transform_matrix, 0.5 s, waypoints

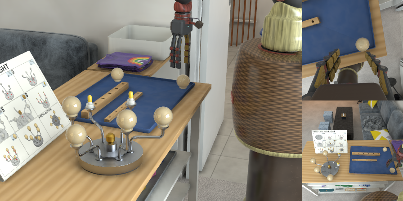R 374 -336 997, 0 1 -100, -53 -85 -1, 74. Base. Camera 436 1673 1602, 3 -93 -36, -100 -3 0
matrix: 0.846 -0.532 0.002 0.374 -0.532 -0.846 0.012 -0.336 -0.005 -0.012 -1.000 0.997; gripper: 0.074
base: 0.000 0.000 0.000

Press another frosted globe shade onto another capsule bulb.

matrix: 0.817 -0.577 0.003 0.361 -0.577 -0.817 0.007 -0.376 -0.002 -0.008 -1.000 0.962
